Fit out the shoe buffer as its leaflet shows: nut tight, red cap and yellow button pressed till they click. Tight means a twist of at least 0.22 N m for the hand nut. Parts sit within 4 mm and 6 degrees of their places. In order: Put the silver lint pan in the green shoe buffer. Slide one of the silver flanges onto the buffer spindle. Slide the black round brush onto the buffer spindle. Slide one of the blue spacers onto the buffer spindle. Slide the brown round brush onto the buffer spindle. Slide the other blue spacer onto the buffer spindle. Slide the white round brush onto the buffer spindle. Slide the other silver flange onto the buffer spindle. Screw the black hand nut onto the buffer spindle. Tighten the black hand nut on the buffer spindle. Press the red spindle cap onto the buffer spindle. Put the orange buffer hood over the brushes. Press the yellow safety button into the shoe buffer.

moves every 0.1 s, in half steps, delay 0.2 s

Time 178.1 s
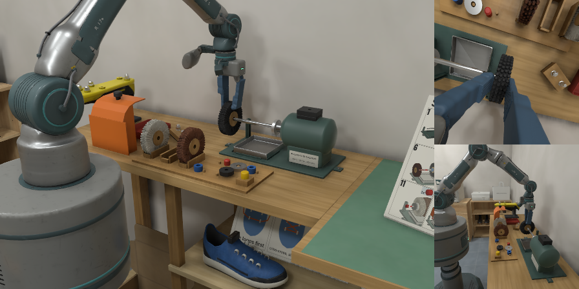C522 R504615612500600501418500557025e448501553

R499496497
hold
hold
R512496488
R527496479
R540498469
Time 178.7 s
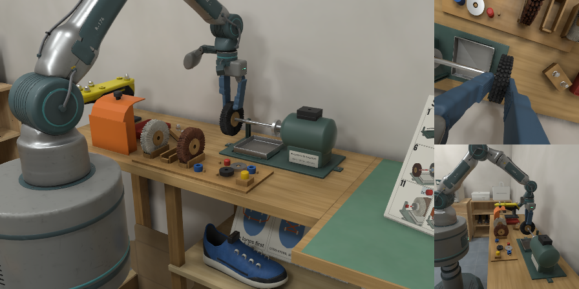C522 R506615610500600501418500557025e449501552

R545498467
R548496466
R548496465
R548498465
R547498464
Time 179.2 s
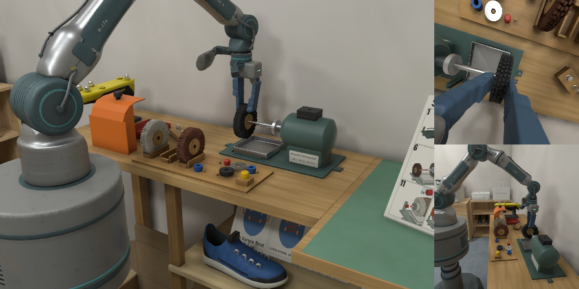C522 R518615603500600501418499557025e455503548

R546498466
R546496466
R539496471
R530498476
R521496483
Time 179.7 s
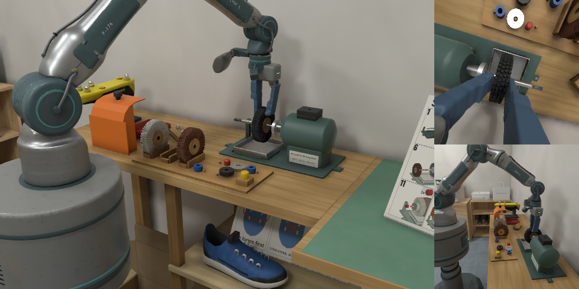C522 R531615593500600501418499557025e462506545

R512496488500500500510
R504498495500500500509
hold
hold
hold
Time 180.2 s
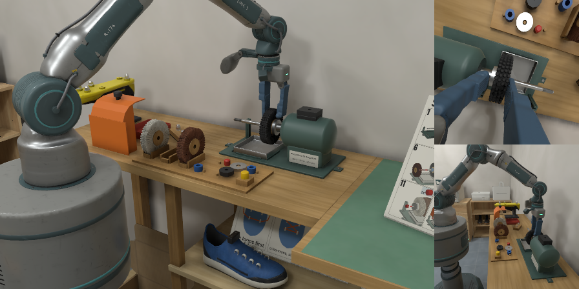C522 R534615591500600501418499557035e464507544

hold
hold
hold
hold
R497480501
R496464500
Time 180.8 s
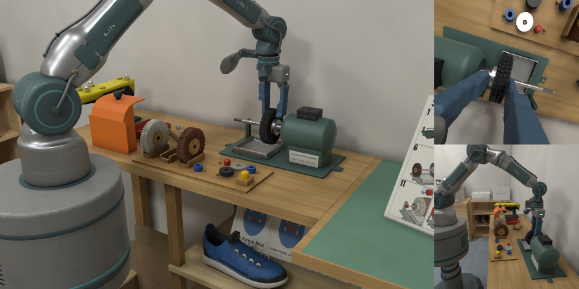C522 R534615591500600501418499557034e464507544

R492456494501498498500
R488462488503496499500
R484474476505488502500
R481484463509480504503
R476496455515468505500
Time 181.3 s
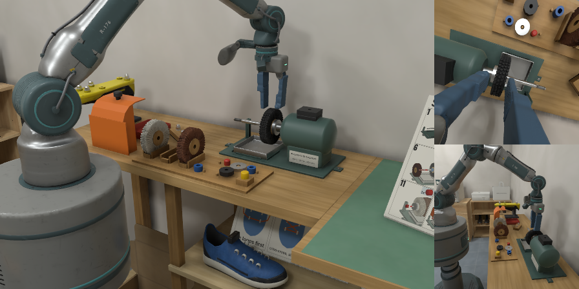C522 R532607589500600503416498554034e460501540

R474504456521458507500
R474512456525452509500
R475516458526448509500
R475516458527448508500
R475520458525448507500
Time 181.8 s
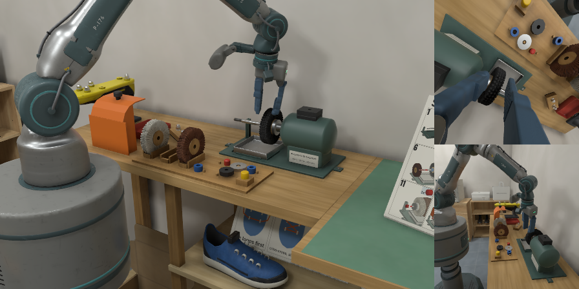C522 R525609576488597523402485511037e460497529

R474522460525448507500
R473524462525448509500
R476526461525448509500
R478528462526448509500
R477530464527448508500
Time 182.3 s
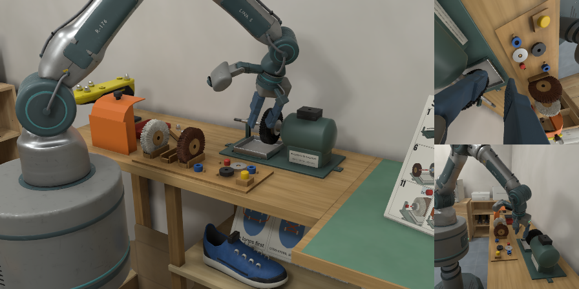C522 R520616567470589533408482465037e467501522

R477532464525448507500
R476534465523452508500
R478538466521458507500
R482540470515470505500
R484538476508480501500
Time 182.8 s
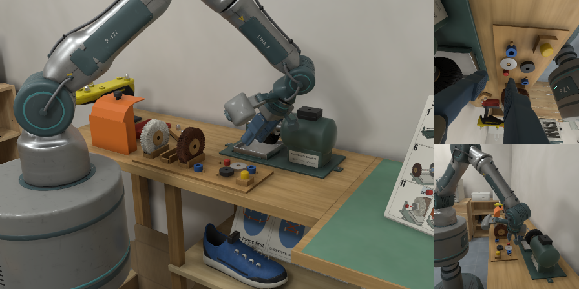C522 R515625557448578534435490425037e479512519

R491534485503490499500
R494530493
R497516497500500500500
hold
hold
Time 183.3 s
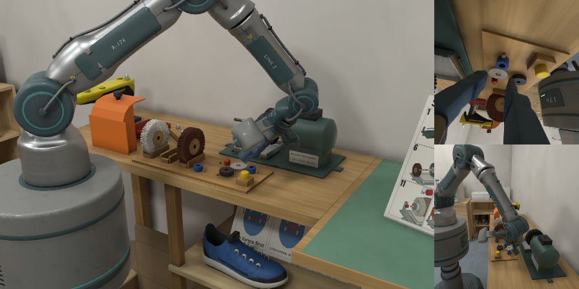C522 R513634553444576532443492418037e484518519

hold
R497498501
hold
R497498501
R497498501
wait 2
R498510499
R500524500
